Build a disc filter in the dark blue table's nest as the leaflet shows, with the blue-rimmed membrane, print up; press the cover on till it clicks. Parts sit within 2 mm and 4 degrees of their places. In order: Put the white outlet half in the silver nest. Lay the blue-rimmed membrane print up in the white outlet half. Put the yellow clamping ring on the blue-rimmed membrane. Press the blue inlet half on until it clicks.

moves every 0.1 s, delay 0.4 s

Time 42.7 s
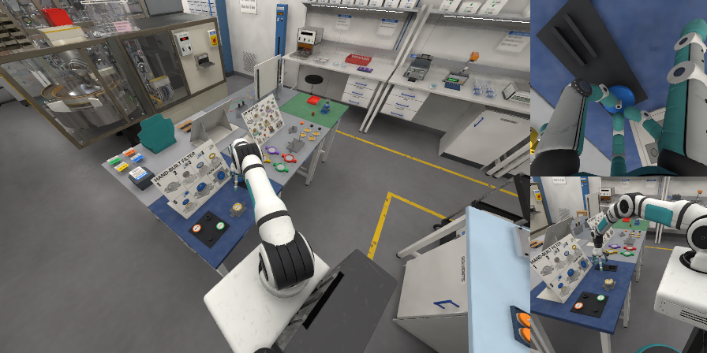C549 R453728444500600500410500544018t500483633i610464632m509513632r490514632l388463630e480608364

Rt500501500m500499500r503496500
Rt500501499m499499499r501499499
R501499499t500504497i501500499m498497497r502498497l502501502
R501494499t500504497i498501502l506502505
R501488498i496501503
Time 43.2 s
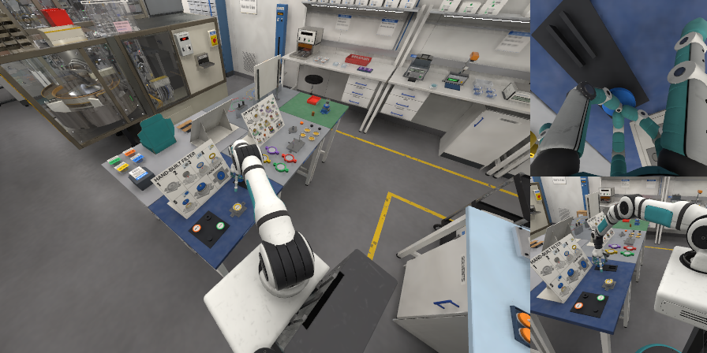C549 R453729445500600500410500544007t500489634i610464631m507509634r493509634l388463630e480608364

R500479492i497501503l506502505
R500475483i497501502l506502505
R501476471i496501503l506502505
R501481459
R501488452i496501503
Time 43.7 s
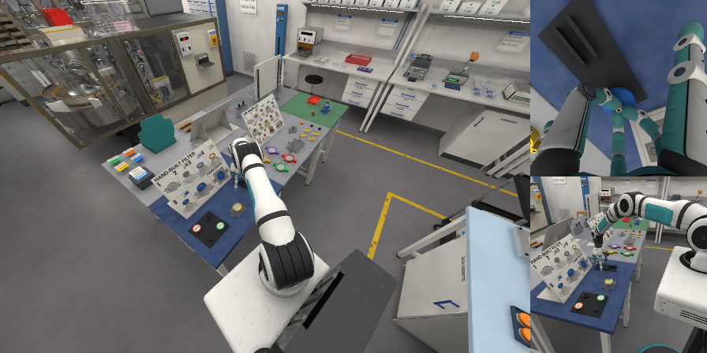C549 R453725444500600500410500544006t500489633i607465634m507509633r493509633l393465634e481606364

R501494450i497501502l501500500
R502498449
R502499449i498501501r502499498
R502499450i498501501l502501501
R501499451i498501501
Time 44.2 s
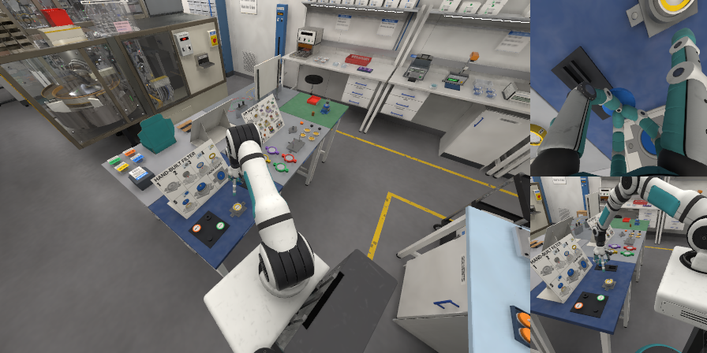C549 R453716422500600501410499544006t500489633i602467638m507509633r493509633l400467639e479579356

R501499456
R502499462
R502500472
R501500482
R500499492
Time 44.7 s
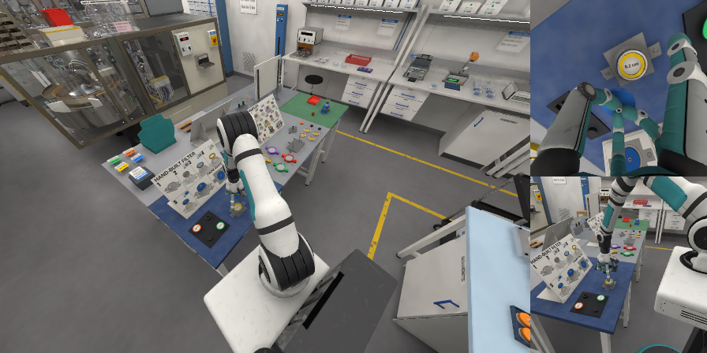C549 R454716398500600501410499544007t500489633i598468640m507509633r493509633l401468640e477568349

R501499498
Ri499500501l501500501
hold
hold
R501503499
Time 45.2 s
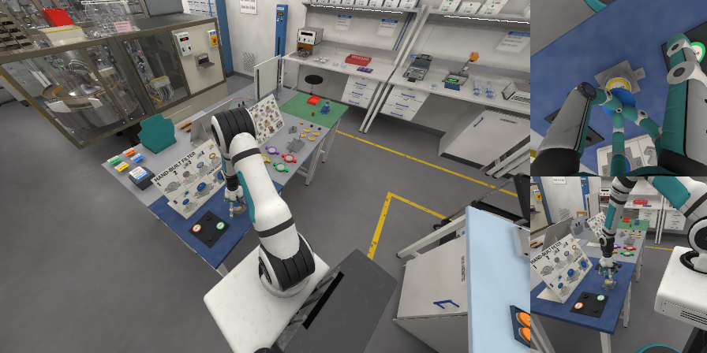C549 R454716388500600501410499544007t500489633i598468640m507509633r493509633l402468640e476563345

R501508499500500499500
R501512500
R500513500
R501512499
R501511499
R501509499
